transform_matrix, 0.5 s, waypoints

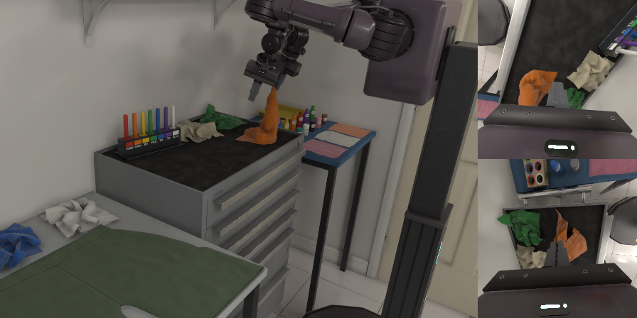R 542 -149 1157, 31 0 -95, -95 -3 -31, 3. L 533 42 1152, 30 1 -95, 88 39 28, 0. Base. Camera -232 1336 1545, 49 -78 -39, -83 -55 7
right matrix: 0.033 -0.949 0.314 0.542 -0.999 -0.034 0.002 -0.149 0.009 -0.313 -0.950 1.157; gripper: 0.003
left matrix: -0.374 0.877 0.301 0.533 0.921 0.391 0.007 0.042 -0.112 0.280 -0.953 1.152; gripper: 0.000
base: 0.000 0.000 0.000

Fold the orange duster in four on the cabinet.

right matrix: -0.037 -0.941 0.336 0.547 -0.999 0.040 0.002 -0.146 -0.015 -0.336 -0.942 1.184; gripper: 0.002
left matrix: -0.392 0.866 0.311 0.529 0.908 0.419 -0.023 0.043 -0.151 0.273 -0.950 1.150; gripper: 0.007
base: 0.001 0.000 0.000
